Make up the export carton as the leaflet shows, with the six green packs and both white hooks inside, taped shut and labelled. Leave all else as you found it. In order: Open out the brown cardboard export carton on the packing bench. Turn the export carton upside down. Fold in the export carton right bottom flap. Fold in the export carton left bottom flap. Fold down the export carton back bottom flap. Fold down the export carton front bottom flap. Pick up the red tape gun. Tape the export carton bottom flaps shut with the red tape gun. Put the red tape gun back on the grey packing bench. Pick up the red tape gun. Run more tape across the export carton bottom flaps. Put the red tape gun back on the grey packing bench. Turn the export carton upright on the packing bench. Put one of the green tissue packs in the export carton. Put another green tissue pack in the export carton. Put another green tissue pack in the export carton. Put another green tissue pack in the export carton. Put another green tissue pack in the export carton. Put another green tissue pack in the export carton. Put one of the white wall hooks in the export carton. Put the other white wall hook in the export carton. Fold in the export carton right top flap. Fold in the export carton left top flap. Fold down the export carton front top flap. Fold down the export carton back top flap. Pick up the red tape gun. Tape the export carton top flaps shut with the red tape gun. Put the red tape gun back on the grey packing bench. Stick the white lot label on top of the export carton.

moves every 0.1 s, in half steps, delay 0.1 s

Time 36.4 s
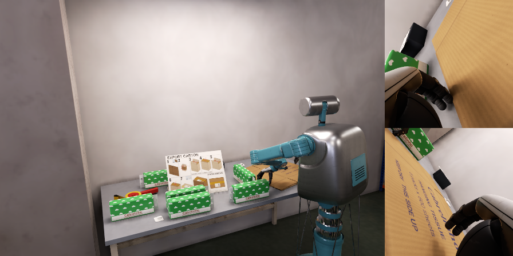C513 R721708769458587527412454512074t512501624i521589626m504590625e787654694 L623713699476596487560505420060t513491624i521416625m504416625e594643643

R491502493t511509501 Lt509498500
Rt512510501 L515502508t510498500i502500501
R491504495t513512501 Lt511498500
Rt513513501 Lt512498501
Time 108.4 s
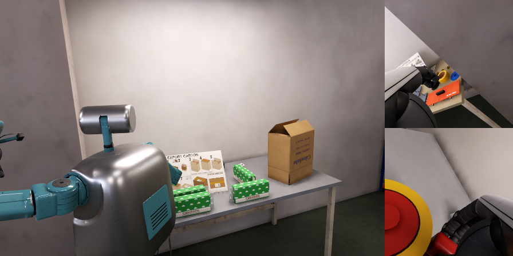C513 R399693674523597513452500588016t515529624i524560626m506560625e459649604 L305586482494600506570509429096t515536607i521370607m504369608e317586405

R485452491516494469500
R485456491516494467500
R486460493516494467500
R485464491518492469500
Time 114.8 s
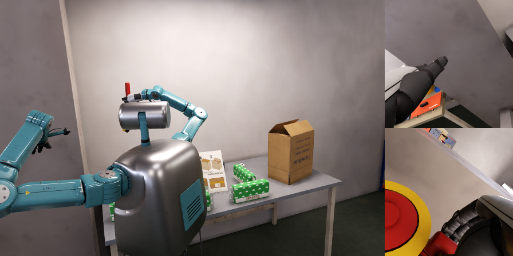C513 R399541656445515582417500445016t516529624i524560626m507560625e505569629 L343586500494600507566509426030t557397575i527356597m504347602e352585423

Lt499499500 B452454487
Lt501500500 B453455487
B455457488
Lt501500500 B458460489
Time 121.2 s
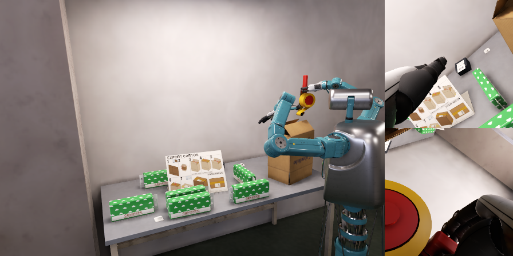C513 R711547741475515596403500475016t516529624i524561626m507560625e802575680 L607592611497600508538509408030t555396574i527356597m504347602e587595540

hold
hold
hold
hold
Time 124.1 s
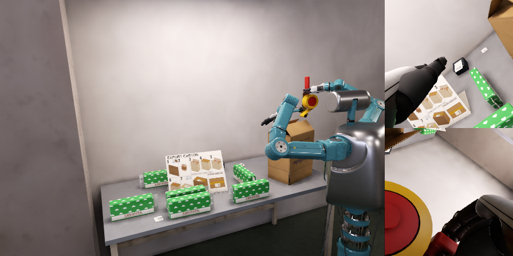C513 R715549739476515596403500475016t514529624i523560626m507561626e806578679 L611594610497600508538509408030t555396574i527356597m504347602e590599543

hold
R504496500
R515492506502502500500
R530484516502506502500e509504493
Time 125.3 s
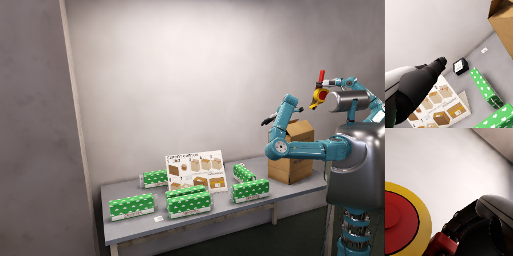C513 R749539754490508599401487491016t514529624i523560626m506560625e813585674 L611594610497600508538509408030t555396574i527356597m504347602e590599543

R568494522501508508500e511518491
R551496514501506506500e507512495
R531498508502504504500e505506494
R514498504
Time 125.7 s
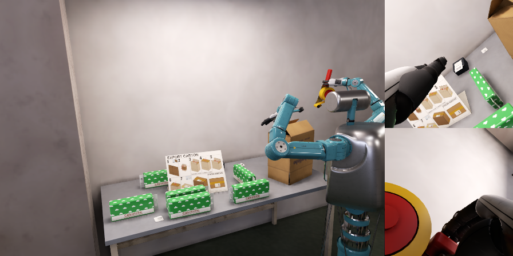C513 R763538758494507600402481495016t514529624i523560626m506560625e815589673 L611594610497600508538509408030t555396574i527356597m504347602e590599543

R502498500
hold
hold
hold
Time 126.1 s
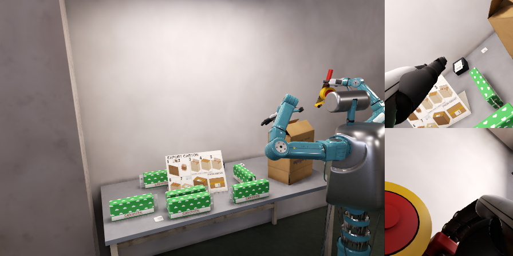C513 R764538759494507600402481496016t514529624i523560626m506560625e815589673 L611594610497600508538509408030t555396574i527356597m504347602e590599543

hold
hold
R502496498
R506494501500500502500e495502511
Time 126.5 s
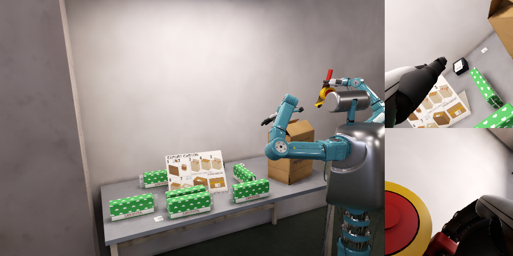C513 R764538759494507600402481496016t514529624i523560626m506560625e815589672 L611594610497600508538509408030t555396574i527356597m504347602e590599543

R510490503e490510521
R515490508498498502500e485512526
R523492513496498504500e483514528
R538500522495498507500e488510521
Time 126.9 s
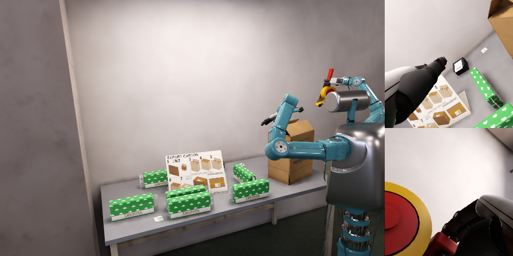C513 R766536760493508599402479495016t514529624i523560626m506560625e814591676 L611594610497600508538509408030t555396574i527356597m504347602e590599543

R547514530495496507500
R541526529495496506500
R526528523496496504500e476538537
R512522516498496502500
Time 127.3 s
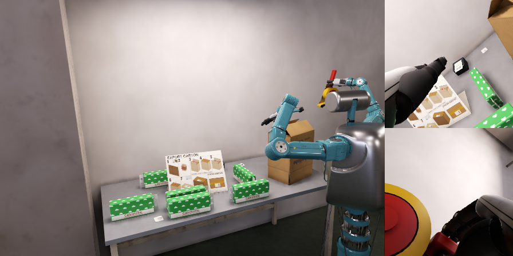C513 R775540766490511599404474493016t514529624i523560626m506560625e811595681 L611594610497600508538509408030t555396574i527356597m504347602e590599543

R508522515498496502500e447542556
R510530517498496504500e444542550
R508540521496494504500e451538539
R505544523496494502500e458530529
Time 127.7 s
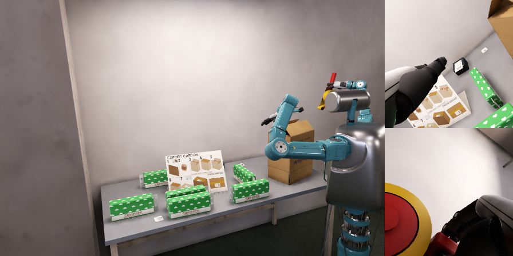C513 R777546770486513598405472490016t514529624i523560626m506561625e800604692 L611594610497600508538509408030t555396574i527356597m504347602e590599543

R502538518498494502500e465526522
R501530510498496502500e478516516
R499516506
hold
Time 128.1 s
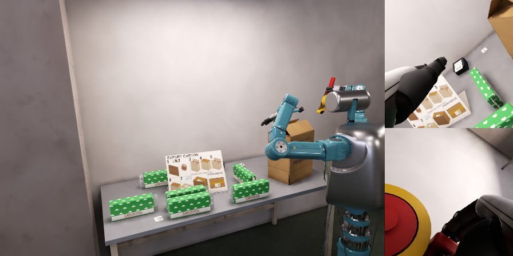C513 R777554774481514597406470486016t514529624i523560626m506561625e793610697 L611594610497600508538509408030t555396574i527356597m504347602e590599543

hold
Rt501524492
hold
R498498498
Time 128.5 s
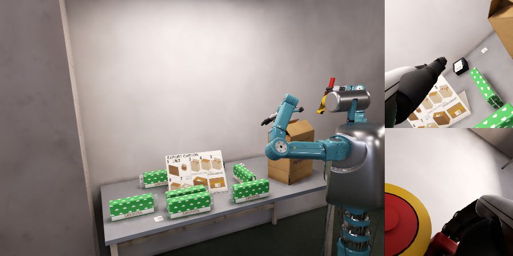C513 R777554774482514597406470487016t514529624i523560625m506561625e793610697 L611594610497600508538509408030t555396574i527356597m504347602e590599543

R498498498500498500500
hold
hold
hold
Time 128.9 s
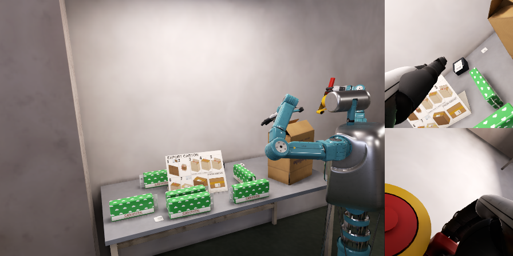C513 R777554774481515597406470486016t514529624i523560625m506561625e793610697 L611594610497600508538509408030t555396574i527356597m504347602e590599543

R498502500500498500500
R489512507500492502500e485502510
R474524519498482502500e463500520
R449530524500472500500e442494530
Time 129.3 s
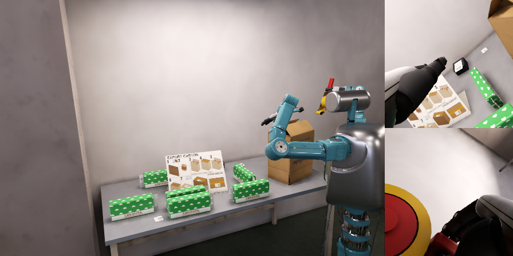C513 R775556775476515596407469482016t514529624i523560625m506560625e791610698 L611594610497600508538509408030t555396574i527356597m504347602e590599543

R423528521504464498500t502524492e430488532
R404516511508458499500e428478530
R401502499510458497500e437468523
R416492492510466497500e448470514
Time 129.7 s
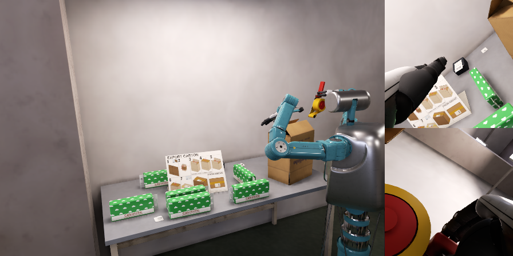C513 R757561778451511586415471455016t514529624i523560625m506560625e778608704 L611594610497600508538509408030t555396574i527356597m504347602e590599543

R451492492506480499500e467482506
R481496494
hold
hold
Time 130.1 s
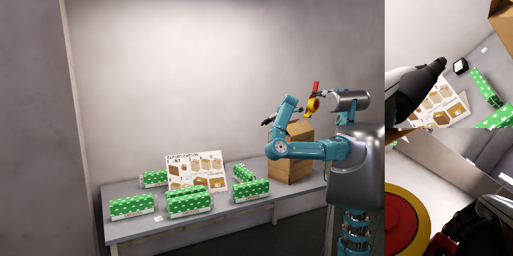C513 R747560776440509580422474444016t515529624i523560625m506560625e770603706 L611594610497600508538509408030t555396574i527356597m504347602e590599543

hold
L507502511e500490496
L515504524502502500500e502482500
R502498500 L525506541506502501500e501482512
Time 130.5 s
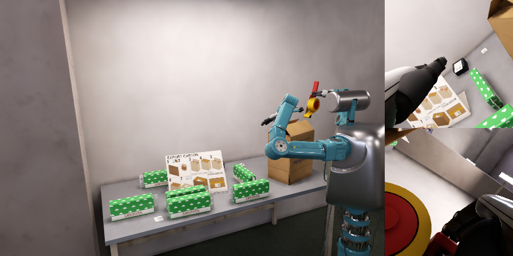C513 R747560776440509580421474444016t515529624i523560625m506560625e770604706 L612594612497600508538509408030t555396574i527356597m504347602e590598543

L534510556508502499500e500486534
L541512567508504499500e500490554
L542512571508504501500e501492563
L544512573508504501500e502500569
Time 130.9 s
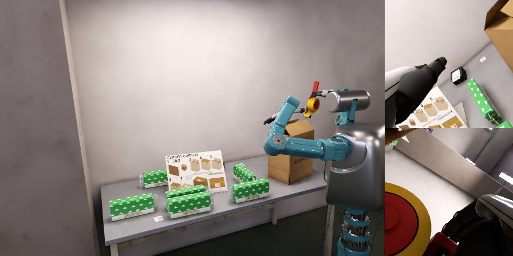C513 R748560777440509580421474444016t515529624i523560625m506560625e770603706 L619596625497599513536513407030t555396574i527356597m504347602e590595550

R500498498502500500500 L544512573510504499500e508502571
R500498498 L544512573510504499500e510504570
L544514573510504499500e515500566
L544512573510504501500
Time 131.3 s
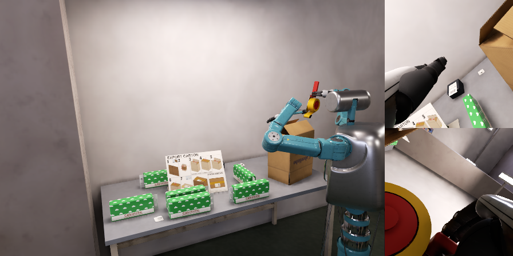C513 R748560777440508580421474444016t515529624i523560625m506560625e770604706 L628599642497598519533519408030t555396574i527356597m504347602e591595565

L544512573510504501500
L544512573508504499500
L544512573508504499500
R500498500500498498500 L544512573510504501500
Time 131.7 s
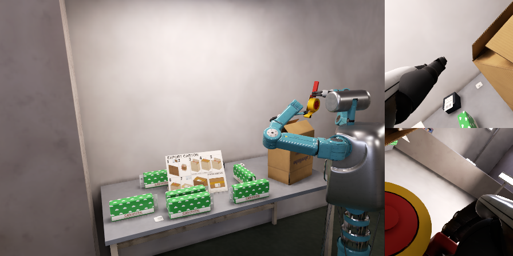C513 R748560777440508580421474444016t515529624i523560625m506560625e770604706 L638601658498597525531524408030t555396574i527356597m504347602e595595580

L544512571510504501500
L544512572510504499500
L544512573510504499500
L544514573510504499500
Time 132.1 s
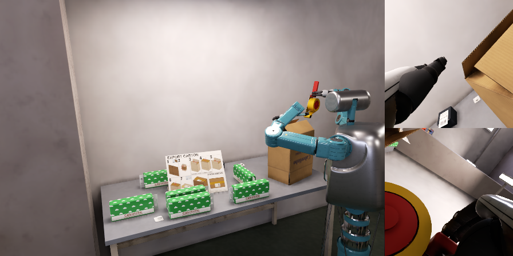C513 R748560777440509579422475443016t515529624i523560625m506560625e771603706 L647604674499595531528530409030t555396574i527356597m504347602e602596593

L544512573510504501500e537506547
L544512573510504501500e541500545
L544512573510504499500
L544512573510504499500
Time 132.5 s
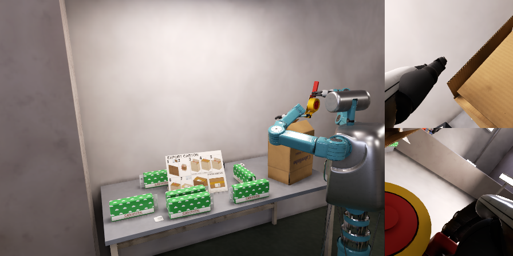C513 R748560777440509579422475443016t515529624i523560625m506560625e770603706 L657607691499593537525536410030t555396574i527356597m504347602e611597604

R500500498 L542512573510504499500
L540512569510504499500e544490533
L537510563508504501500e540470523
L527506547506504501500e532468516
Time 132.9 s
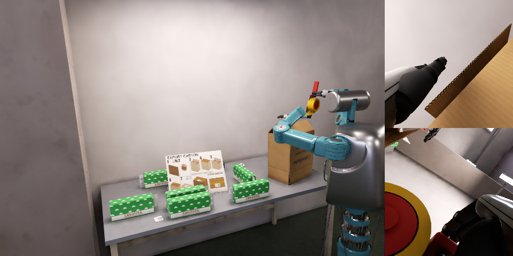C513 R748561777440509579422475443016t515529624i523560625m506560625e770603706 L666610707500591542523541412030t555396574i527356597m504347602e621598613

R500496498502500500500 L519504530506502499500e521474508
L507502513
L500498504
L498498500
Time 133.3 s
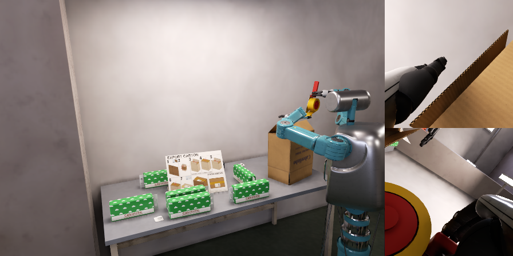C513 R748560777440508580422475443016t515529624i523560625m506560625e770603706 L669610713501589545522544413030t555396574i527356597m504347602e626592615

hold
hold
hold
R506510503498500504500 L500504498e500496500
R509526505493500509500 L500510498e498492498
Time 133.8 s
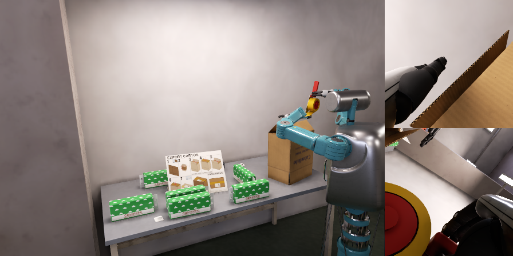C513 R748560777440508580422475443016t515529624i523560625m506560625e770603706 L669610713501589545522544413030t555396574i527356597m504347602e626592615

R517548508488500517500 L498516500
R523564513485502522500 L498522500500502500500
R528576515483502526500 L498526500
R530580516481502528500 L498528500
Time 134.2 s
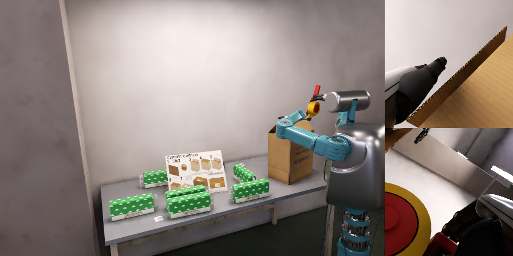C513 R751570779439508579425462446016t514529624i523560625m506560625e771612706 L669614713501589545521544413030t555396574i527356597m504347602e625593615

R530582516478502530500 L498528498
R528580515479500528500t503525491i499488495m499490496 L498528498500502500500
R525576513481500528500 L498526498
R521570508481502528500 L498524500
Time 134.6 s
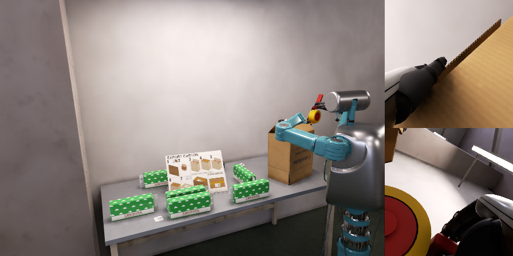C513 R758588782438507578435439454016t513529624i524559625m506561625e770625704 L668620713502589545520544412030t555396574i527356597m504347602e624596615

R515566506478500530500 L500522498t501500500i500499499
R511560505478500530500 L500524498
R511558505479500528500t506525491i497490496 L500526498t499500501
R511558505481500528500 L500526500t499500501e500504500
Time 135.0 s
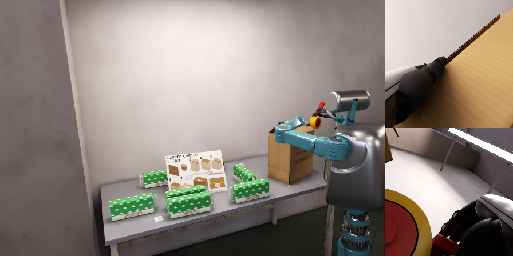C513 R761602784437505578451420465016t512528624i525558625m506561626e768634701 L668624712502589546520544413031t556396574i527353593m504347602e623599614

R509560505480500530500 L500528500i499502502
R509558505478500530500t508525491 L500526500t501501501i499502502
R510556503479500528500 L500528498t502501501i499503503
R506554503481500526500 L500530498i499502501
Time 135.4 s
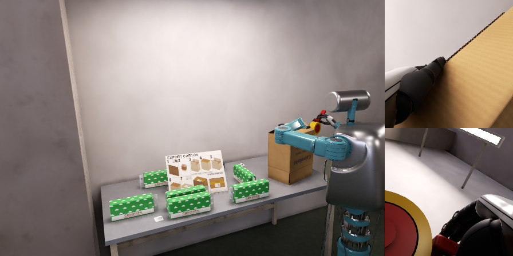C513 R764615785436503577470407478016t511528624i524558625m506561626e765641698 L668628713502589546520545413029t554395574i527356596m504347602e623601614

R500550498485500522500 L502534496i499502501
R493544495488500519500 L502540496t502502502i499500499
R487538492490502513500t510525492m499488495 L502544496t502502502i500500498
R483532490493500509500 L502544496t501501502i500500498
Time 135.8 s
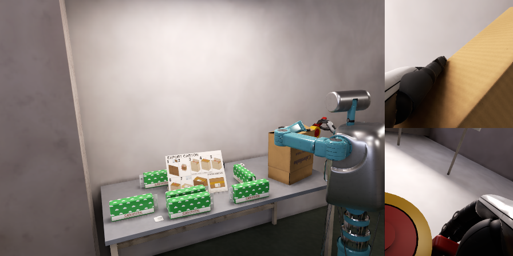C513 R764626784436501577486402489016t511528624i523557625m506561626e761647695 L669633712502589546520545413028t556396574i526358599m504347602e623605614

R487522490495500507500 L502538496i500499497
R493512495497500506500 L502530498t501501501i500499496m500501501
R496506500498500504500t511526491 L500524498t500501501i500498496m500501502
Li500499496m500501502
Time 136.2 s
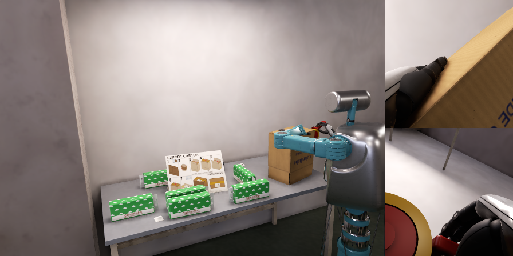C513 R762632782436501577491401493016t511528624i523557624m506561626e757651693 L669638712502588547520546413032t556396574i527355595m504345599e622608614

Li500500497
R500498500 Li500502500m499505507
Lt501501500i500503502m499507508
Li500503504m499508510
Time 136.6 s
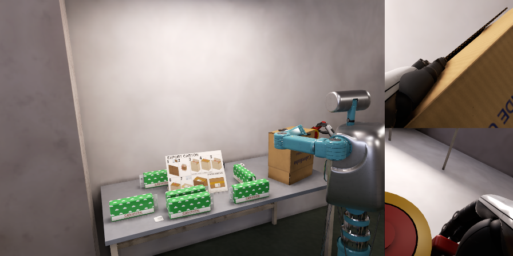C513 R761632782436501577491401493016t512528624i523557625m506561626e757652693 L669639711502589547520545413034t555396575i527353589m505341596e622608614

Rt512526491 Lt502501500i500502504m499508510
Lt504501500i499502505m498507509
R500500502 Lt505501500i499503505
R500500504 Lt503501500m498508509
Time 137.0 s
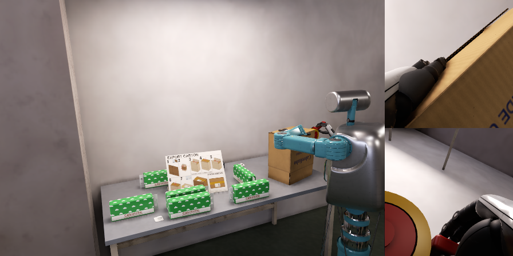C513 R761632782436501577491401493016t513528624i523557625m506561626e757652693 L669639711502588547520546413033t556397574i527354592m505343598e622608614

Lt498500501i500503504
Lt498500501i500503505
Li501503505m500509510
Lt497499501m500510510
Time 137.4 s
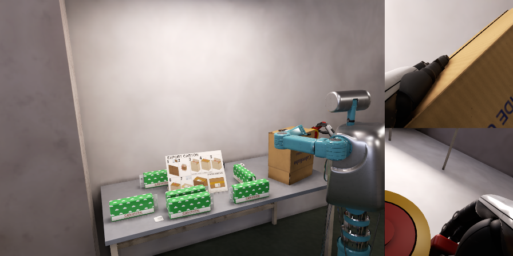C513 R761632783436501577491401493016t513528624i523557625m506561626e757651693 L669639711502588547520546413033t559398574i526355594m503344599e622608614

L500516500i501504505m500511511
Lt498499500
Lt497499500m500510510
Li501503503m500510510
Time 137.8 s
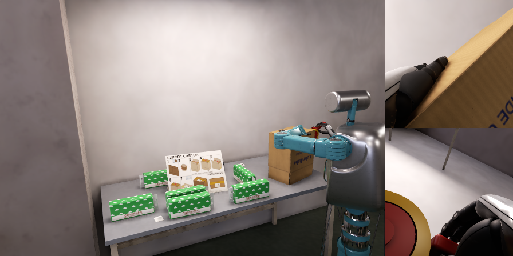C513 R761632783436501577491401493016t513528624i523557625m506561626e757651693 L669639711502588547520546413030t557397575i527357597m504346601e622608614

Lm500511511
Rt512527491i498491497 Lt498500500m500511511
R498500500 Lt499500500i500502503
R496500498 Lt499500500m500511511
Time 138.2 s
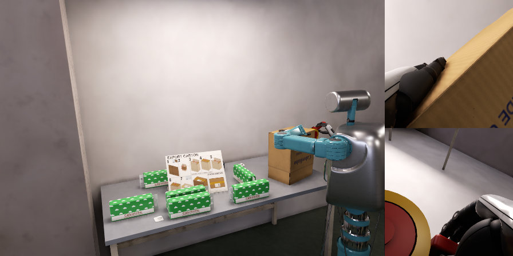C513 R761632783436501577491401493016t514528624i523558625m506561626e757651693 L669638712502588547520546413029t554396574i527358598m505347601e622608614

R494500497 Lt498499500i500502502
Li500501501
R496500500 Lt499500501i500501501
R496498500 Lt501500501
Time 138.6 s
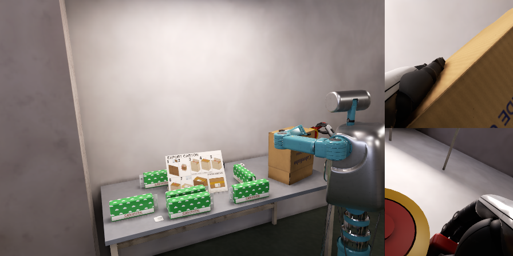C513 R761632782436501577491401493017t515528624i523558625m506561626e756652692 L669638712502588547520546414028t553395574i527357598m504347602e622608614

R496500500
R496500500 Lt501501501i500501501
Lt496499501
R498498500 Lt497499501
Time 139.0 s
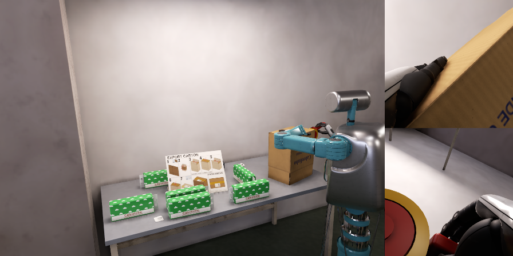C513 R760632782436501577491401493017t515528624i523558625m506561626e755653692 L669638712501588547520546414029t556396574i527357598m504347602e622608614

R498498500 Lt501501501
Lt501501501
Lt502501500i500501500m500511511
Lt502501500
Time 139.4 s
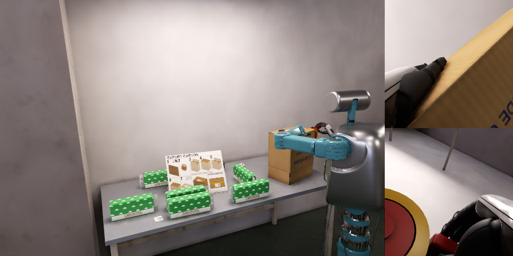C513 R760632781436501577491401493017t515528624i523558625m506561626e754653692 L669638712502588547520546414029t555396575i527357598m505347602e622608614

hold
Li500500501
R498500500 Li500499500
Li499500501m499511511
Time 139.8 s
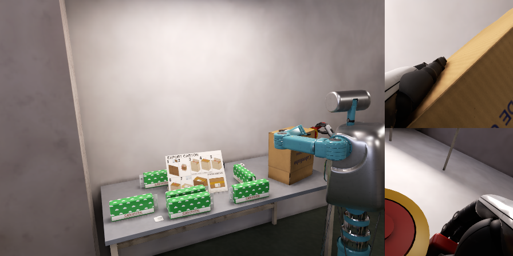C513 R760632781436501577491401493017t515528624i523558625m506561626e754653692 L669638712502588547520546414029t555396574i527357597m505347602e622608614

R496500500 Li499500500
R496500500 Lm498511512
R496500500 Li500499499
Rt509526490m500488494 Li501500500
